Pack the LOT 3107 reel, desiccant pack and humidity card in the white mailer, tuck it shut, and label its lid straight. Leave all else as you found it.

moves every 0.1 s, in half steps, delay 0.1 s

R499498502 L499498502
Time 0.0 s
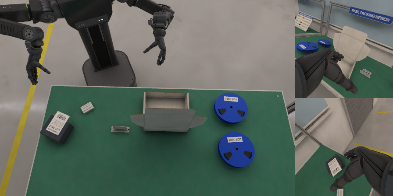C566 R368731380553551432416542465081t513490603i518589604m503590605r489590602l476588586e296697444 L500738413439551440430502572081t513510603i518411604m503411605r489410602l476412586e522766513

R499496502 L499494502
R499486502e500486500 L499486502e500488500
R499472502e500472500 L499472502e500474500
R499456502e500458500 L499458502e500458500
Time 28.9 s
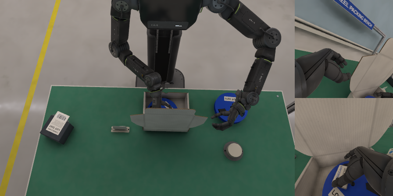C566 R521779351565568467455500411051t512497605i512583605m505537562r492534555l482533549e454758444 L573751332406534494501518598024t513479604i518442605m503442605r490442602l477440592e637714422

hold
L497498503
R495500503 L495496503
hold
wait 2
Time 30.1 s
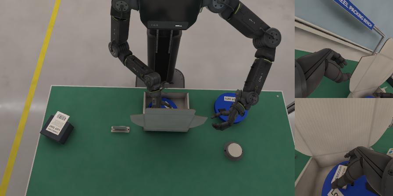C566 R521779351565568467455500411061t513492604i515585605m504547591r491536579l483531565e454758444 L573750332406534494501518598024t513479604i518442605m503442605r490442602l477440592e637714422

Rm500538515r498549524l493555523
Rm500523502r501530506l495542505
Rm500511499r501513498l499521495
Rr500508498l500508496
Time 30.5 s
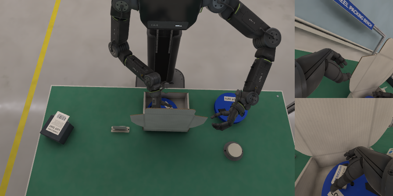C566 R521779351565568467455500411081t512489603i518589604m504586606r490583604l476582589e454758444 L573750332406534494501518598024t513479604i518442605m503442605r490442602l477440592e637714422

R489492507496498501500t500505501i500495501m500493500r500498499l501490504
R476478515487496502500t500511501i500489501m500488500r500490500l500489504
R447464527478494503500t500514501i500487501m500488500r500488500l500489503
R419454537468492502500t500513500i500489500m500488500r500489500l500490500
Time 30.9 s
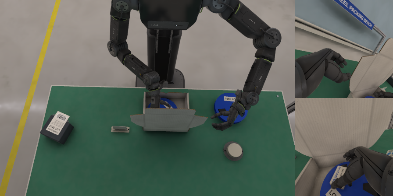C566 R519777352565567465456496410070t513497604i518580606m504580605r490580602l477574592e452758445 L573750332406534495501518598024t513479604i518442605m503442605r490442602l477440592e637714422

R391454538466488502500t500512500i500490500m500488500r500489500l499492499e386464560
R374460531467484498500t500513500i500490500m500488500r500488500e369446552
R365472519475480494500t500512500i500489500m500488500r500488500l500493499e364430536
R362484503482478490500t500511500i500488500m500490500r500490500l500495500e371420521
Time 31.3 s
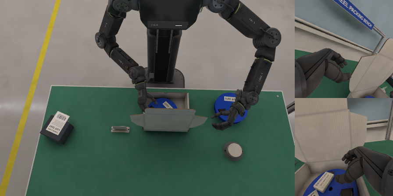C566 R501770357568560458462479410041t513512605i518567606m504565605r490565602l477563592e435753455 L573750332406534494501518598024t513479604i518442605m503442605r490442602l477440592e637714422

R360496490489478488500t500505500i500494500m500495500r500495500e382412500
R360504478494478487500t500503500i500495500m500497500r500497500
R361510467498478487500i500497500
R364516458504478489500t501509498i500493498m500496499
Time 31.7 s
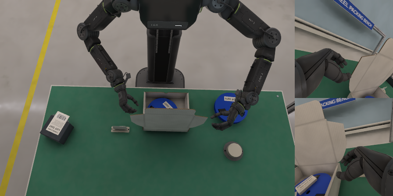C566 R474770355578552465475475406025t513520605i518557606m504557605r490558602l477559592e410735455 L573750332406534494501518598024t513479604i518442605m503442605r490442602l477440592e637714422

R367520450508480490500t500501500i500499500m500499500
R369524443511480493500t500500501
R377528439516480497500t500498501
R391534435523480501500e507464395
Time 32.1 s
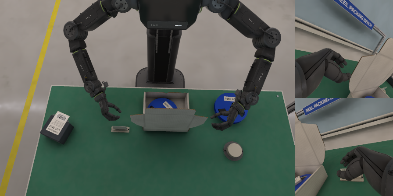C566 R453774345584549479486482403021t513522605i518556606m504556605r490557602l477559592e403722440 L573750332406534494501518598024t513479604i518442605m503442605r490442602l477440592e637714422

R417534444529482507500e520476401
R453530457529486514500e523482417
R481520475525490514500e517484442
R495510488
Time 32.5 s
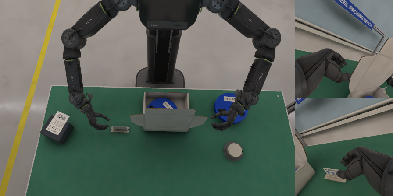C566 R442780338584554494496496400021t513523605i518556606m504556605r490557602l477559592e405719428 L572750331406534494501518598024t513479604i518442605m503442605r490442602l477440592e637714422

hold
hold
hold
hold
hold
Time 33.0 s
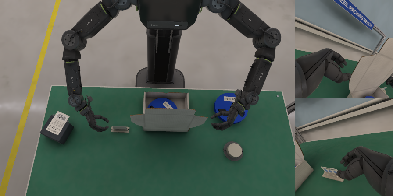C566 R442781337582557498497500400021t513523605i518556606m504556605r490557602l477559592e406718424 L573750332406534494501518598024t513479604i518442605m503442605r490442602l477440592e637714422

hold
R503498503
hold
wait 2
R513508500t500501500i500498500r500498500l500498500
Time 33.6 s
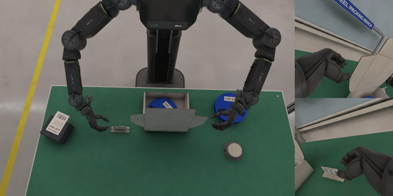C566 R442781337582557498497500400021t513523605i518556606m504556605r490557602l477559592e406718424 L573750332406534494501518598024t513479604i518442605m503442605r490442602l477440592e637714422

R525516500i500499500m500498500
R538524500
R542526501t500503500i500496500m500497500r500497500l500497500
R539526502t500505500i500493500m500495500r500495500l500495500
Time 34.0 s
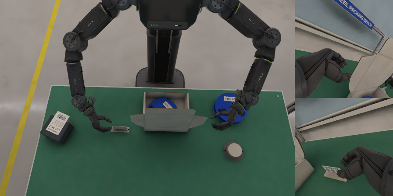C566 R447784337582557498497500400018t513524605i518554606m504554605r490555602l477557592e408720423 L573750332406534494501518598024t513479604i518442605m503442605r490442602l477440592e637714422

R535522501t500505500m500495500r500495500l500495500
R523514501t500505500i500493500m500495500r500494500l500495500
R512506502t500505500i500493500m500494500r500495500l500494500
Rt499505500i500494499m500494500r500494500l500494500
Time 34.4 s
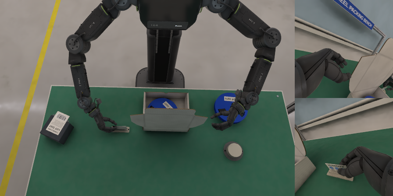C566 R452787336582557498497500400004t513530605i518546606m504548606r490548603l476550592e410722422 L573750332406534494501518598024t513479604i518442605m503442605r490442602l477440592e637714422

Rt499505500m500494500r500496500l501494500
Rt500506499m500499499r500500499
Rt501505498i500496499m500498499r500497499l500494500
Rt501511495i499492497m500496497r500497499l500495500
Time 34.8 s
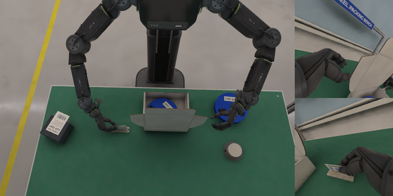C566 R452787336582557497497500400000t513534605i518544606m503546606r490547603l477543592e410722422 L573750332406534494501518598024t513479604i518442605m503442605r490442602l477440592e637714422

R501496504t502516493i499488495m500494497r500496499
R501482504r501495498
R501464504m501494497
R499450504
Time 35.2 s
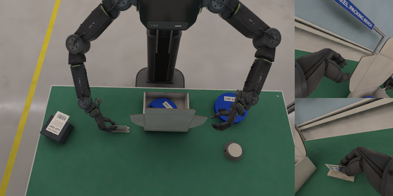C566 R452785337582557498497500400000t513534604i519542605m503545605r490546603l477540592e409721423 L573750331406534494501518598024t513479604i518442605m503442605r490442602l477440592e637714422

R499450504t502516493
R499466502r500498499
hold
Rt501511496i497492497m499498499r500499500
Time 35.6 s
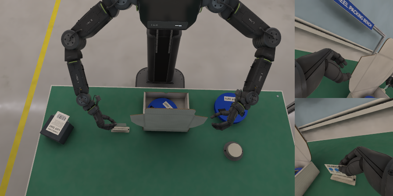C566 R452779337582557497497500400000t513534604i520542605m504544605r490544602l477540592e406717424 L573750332406534494501518598024t513479604i518442605m503442605r490442602l477440592e637714422

hold
Ri497491496
R503496505
R513488517493496502500
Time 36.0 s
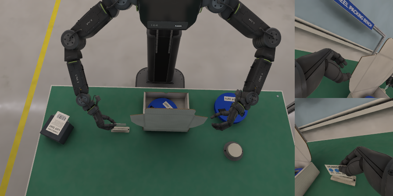C566 R452779337582557498497500400000t512534604i516543606m503544605r490544602l477540592e406717424 L573750332406534494501518598024t513479604i518442605m503442605r490442602l477440592e637714422

R528476530485490506500
R543458541476482509500
R557442546467478510500
R567434547463476511500t502513495i501490496
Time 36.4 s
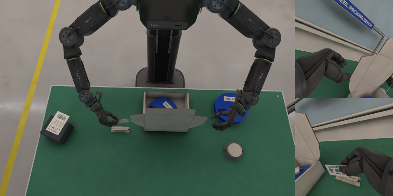C566 R457774342580560497504491400000t512534604i516543605m503544605r490544602l477540592e403715427 L573750332406534495501518598024t513479604i518442605m503442605r490442602l477440592e637714422

R576434546461476510500t502515494i500489496m501497499
R582442546461478510500t502516493i500488495r500498499
R588450546461478510500
R595460546461478510500i498487494m500496498
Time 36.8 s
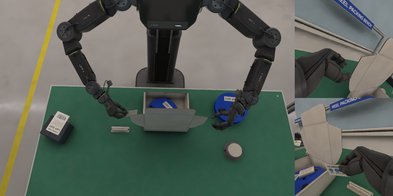C566 R470764349576565493518469407000t513535604i520542606m504544605r490544602l477540592e400714433 L573750332406534495501518598024t513479604i518442605m503442605r490442602l477440592e637714422

R600470547461480510500t501517493i495489495
R606484549460480512500
R610496550460482512500t500513495i496493497m500499499r500498499
R610508550460482514500t502512496
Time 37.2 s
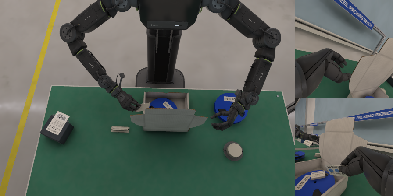C566 R489759358572568485533448422000t511534604i515543605m503544605r490544602l477540592e403720435 L573750332406534495501518598024t513479604i518442605m503442605r490442602l477440592e637714422

R608520548460484514500
R600532543460484514500i500490496
R589540537462486515500r500499500
R569548527466488514500
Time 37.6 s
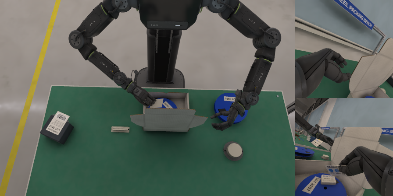C566 R505763364568569476544435437000t512534604i519542606m503544605r489544602l477540592e409729436 L573750332406534494501518598024t513479604i518442605m503442605r490442602l477440592e637714422

R549552518470492513500m500498500
R531552508
R518550502490498505500t501510496i498492497
R511544497t500503499i499497499m500500499r500499500
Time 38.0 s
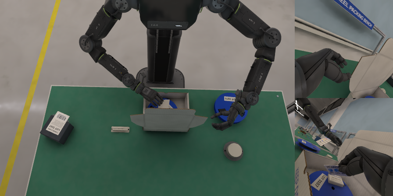C566 R514772366565569468551430450000t512534604i519542606m503544606r489545603l477540592e419741439 L573750332406534494501518598024t513479604i518442605m503442605r490442602l477440592e637714422

R509540499t500499500i500501500m500501499r500501500
R504526499t500499500m500502500r500502500l500502500
Rt500499500i501505501m500502500r500503500l500503500
Rt500499500m500503500r500503500l500503500
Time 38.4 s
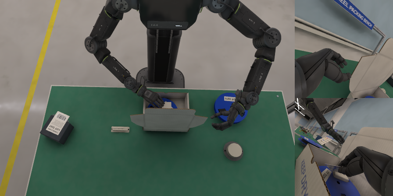C566 R516778366564569468551429451000t512531605i519542605m503545605r489546603l477540592e424745441 L573750332406534494501518598024t513479604i518442605m503442605r490442602l477440592e637714422

R497498501t500501499i501503500m500501500r500501500l500501500
R492494506t500495499i501510499m500506500r500506500l500506500
R484486510t500489500i500515500m500511500r501507499l500514500
R477470512t500490500r501507499l499514500
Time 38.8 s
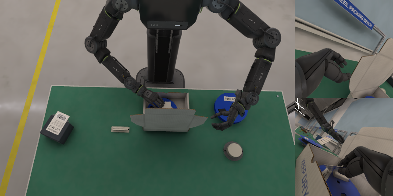C566 R515778366564569468551430451007t512529604i520547606m503550605r489551603l477545592e424745442 L573750332406534494501518598024t513479604i518442605m503442605r490442602l477440592e637714422

R477454513501502498500i498508500m500506500r500506500l500508500
R482438511502508494500l500506500
R492426512502516488500
R508420509505526485500
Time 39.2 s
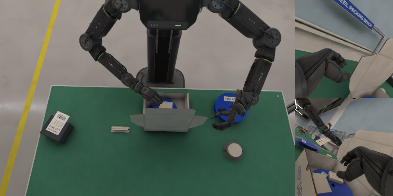C566 R511770368564569466549429449024t512521604i518558606m503558605r489558602l477558592e418741442 L573750332406534494501518598024t513479604i518442605m503442605r490442602l477440592e637714422

R522418505509532480500e498498499
R535408497515534480500e502494467
R542396488519534479500e509490440
R544388481525532483500
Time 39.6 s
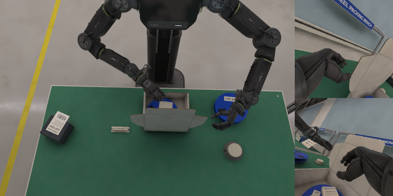C566 R515755368565564458530428437025t512520604i518558606m503558605r489558602l477559592e417740442 L573750332406534494501518598024t513479604i518442605m503442605r490442602l477440592e637714422

R542384476530528485500
R533380469533524488500
R525380462537522489500e537466386
R511380453539520492500
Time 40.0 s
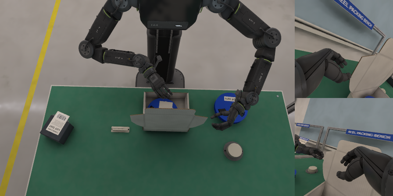C566 R523732362564566460510442419025t512520604i518558606m503558605r489558602l477560592e422736422 L573750332406534494501518598024t513479604i518442605m503442605r490442602l477440592e637714422

R499384445539518492500
R485388436540514492500
R472396432540512492500
R459408426542510493500e503414434
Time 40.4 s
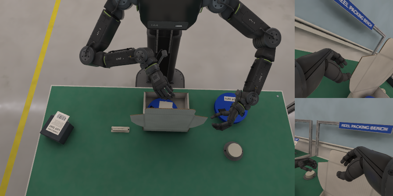C566 R521714351563572471500463407025t512520604i518558606m503558605r489558602l477560592e427725405 L573750332406534494501518598024t513479604i518442605m503442605r490442602l477440592e637714422

R451422425542508493500
R451448425543504491500
R457474431542502488500
R475504448534498486500
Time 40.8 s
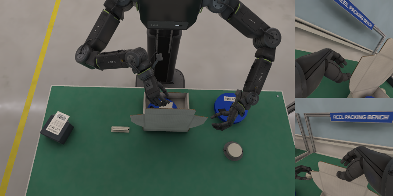C566 R514704338566574488496488401025t512520604i518558606m503558605r489558602l477560592e427713397 L573750332406534494501518598024t513479604i518442605m503442605r490442602l477440592e637713422

R492522466525496487500
R501524484
R502514494506500496500
hold
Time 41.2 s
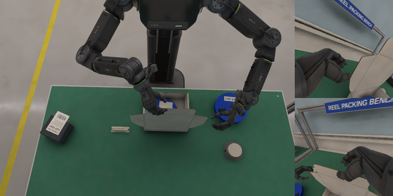C566 R513707334570571498497500400025t512520604i518558606m503558605r489558602l477560592e428713397 L573750332406534494501518598024t513479604i518442605m503442605r490442602l477440592e637713422

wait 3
R497498503
hold
R496498505
hold
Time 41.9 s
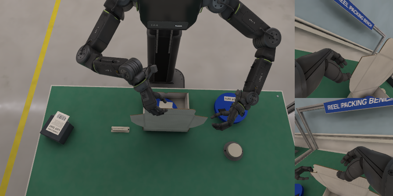C566 R513707334571571498497500400025t512520604i518558606m503558605r489558602l477560592e428714397 L573750332406534494501518598024t513479604i518442605m503442605r490442602l477440592e637713422

R497500503
hold
hold
R503510503t500501500i500499500r500497500l500497500
R510520503t501509499i500494499m500498500
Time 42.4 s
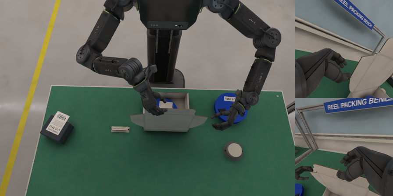C566 R513707334571571498497500400025t512520604i518558606m503558605r489558603l477560592e428714397 L573750332406534494501518598024t513479604i518442605m503442605r490442602l477440592e637713422

R516530503t500502500i500497500
R518536502t501506499i500496499
R518538502t501514496i500492498m500495499
R518538502t500502500i500498500m500496500r500497500l500497500
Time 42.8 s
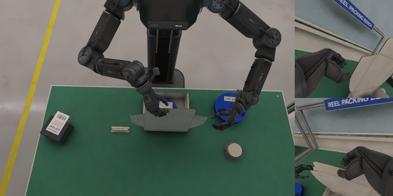C566 R516713334571571498497500400012t513529603i518551604m503555605r489555602l476557592e430717398 L573750332406534494501518598024t513479604i518442605m503442605r490442602l477440592e637713422

R516534503t499499502i500498501m500496501r500494500l500494500
R514528502t499497502i500499501m500496500l500494500
R508518502t500501501i500496500m500495500r500494500l501494500
Rt500504500i500495500m500495500r500494500l501494500
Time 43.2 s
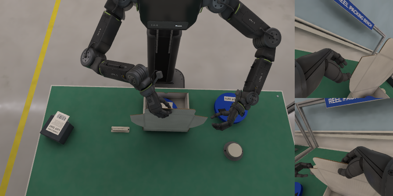C566 R519718334571571498497500400008t512529604i518549605m503550605r489550603l476551592e432720398 L573750332406534494501518598024t513479604i518442605m503442605r490442602l477440592e637713422

Rt500504500i500495500m500495500r500494500l500494500
Rt500504500i500495500m500495500r500495499
Rt500502499i500497499m500499499r500498499l500496500
R499502502498500499500t502515494i499493497m501498498r501497499
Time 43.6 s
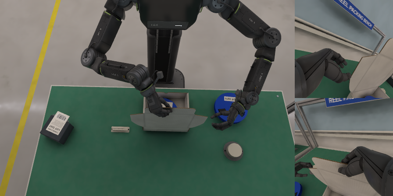C566 R519719334570571498497500400001t513531605i518544606m503545605r489544603l476544592e432720398 L573750332406534494501518598024t513479604i518442605m503442605r490442602l477440592e637714422

R500502500488500498500t503526487i499488494m501495497r501496498l501498499
R499504497477500499500t504531483i499486493m501493497l501497499
R499504497466500500500r501496498
R499504502458500499500i498485493m500494497
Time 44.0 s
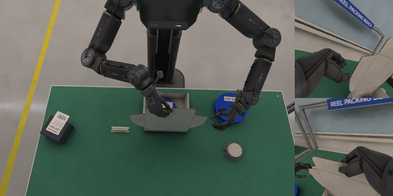C566 R519719333570571492497492400000t513533604i517543605m504543604r490543602l476543592e432721399 L573750332406534494501518598024t513479604i518442605m503442605r490442602l477440592e637714422

R499506508454500500500i500484491
R499508516452500499500r500498499e487540540
R499508523452502499500i498483491
R500510527453502497500
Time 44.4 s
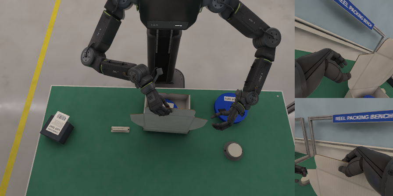C566 R519719334569568474499466406000t514535603i517545605m504543604r490542601l477541592e430726404 L573750332406534494501518598024t513479604i518442605m503442605r490442602l477440592e637714422

R501512528453500495500t502527485r500498499
R500514527453500495500
R500516527453500495500
R500518525454500493500
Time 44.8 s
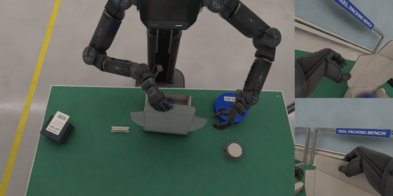C566 R519719339567558455500438421000t515535603i518545605m504542604r490540600l477541592e429735414 L573750332406534494501518598024t513479604i518442605m503442605r490442602l477440592e637714422

R500520521452500493500t502528484i498482491
R499522516453498491500
R498524514453498491500
R500526513453498491500
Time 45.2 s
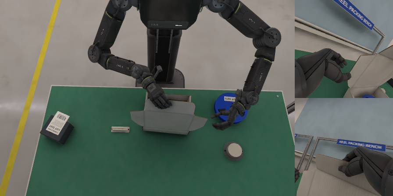C566 R519721342567545441502419441000t514535603i517545605m504543604r490540601l476541592e433745425 L573750332406534494501518598024t513479604i518442605m503442605r490442602l477440592e637714422

R500526513451498490500
R499524515453498491500
R500524513452496493500
R500524513454496493500t502522489i499487494m500495497
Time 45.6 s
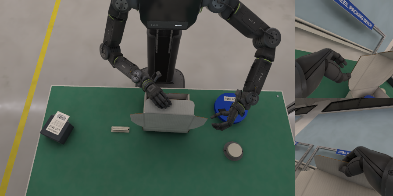C566 R519724343567529432502407463000t514535603i517545605m504543604r490542601l476541592e443753435 L573750332406534494501518598024t513479604i518442605m503442605r490442602l477440592e637714422

R499524510460498493500t501508497i500496498m500498499r500499500
R499524510469498492500t500499500i501501500m500501500r500501500
R498524508479498493500i501501500l500501500e568508524
R498522508487498496500t500499500i500502500m500502500r500502499l500502500
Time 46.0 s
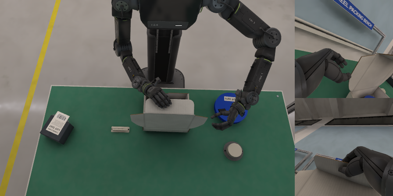C566 R520727345568512427502401485000t513533604i517546605m504545605r489543602l476542592e459759445 L573750332406534494501518598024t513479604i518442605m503442605r490442602l477440592e637714422

R498522508491498495500t501498500i500502500m500502500r500502499l500502500
R498520508495498496500i500503500 L497500501
R498522506497498497500t500492500i500508500m500508499r500509500l501511499
R499522504t499488501i501512500m500515500r500512500l502518499
